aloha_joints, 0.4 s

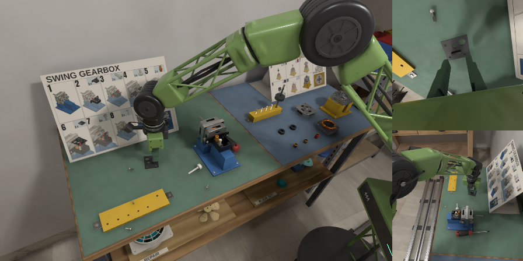R joints 0 47 83 0 50 157, 980 -7 31, 0 0 -100, 38 -92 0, 34. Torso joints 562. Base. Camera 794 536 680, 7 -74 -67, -98 -16 8
[0.008, 0.819, 1.441, 0.001, 0.881, 2.739, 0.32, 0.562, 0.000, 0.000, 0.000]

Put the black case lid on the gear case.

[0.004, 0.850, 1.438, 0.001, 0.854, 2.742, 0.32, 0.562, 0.000, 0.000, 0.000]
